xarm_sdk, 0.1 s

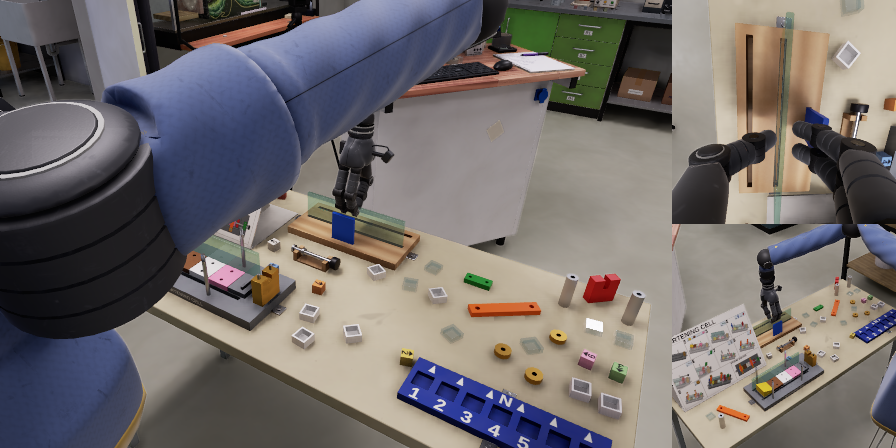R 907 -234 98, -9 2 -100, -96 25 9, 19, tips 0 -21 177, 15 20 178, -15 21 178. Base. Camera -160 -498 727, 81 24 -53, 29 -96 2
arm.set_servo_cartesian([906.6, -234.1, 97.6, 174.6, -0.1, -104.3])
arm.set_gripper_position(103)
arm.move_thumb(0.0, -20.6, 176.7)
arm.move_index(15.2, 19.6, 178.0)
arm.move_middle(-15.2, 21.2, 177.8)
base.move(0.0, 0.0, 0.0)

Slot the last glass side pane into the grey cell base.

arm.set_servo_cartesian([906.6, -233.8, 93.5, 174.7, -0.1, -104.3])
arm.set_gripper_position(56)
arm.move_thumb(0.0, -15.6, 176.7)
arm.move_index(15.2, 14.6, 178.0)
arm.move_middle(-15.2, 17.2, 177.8)
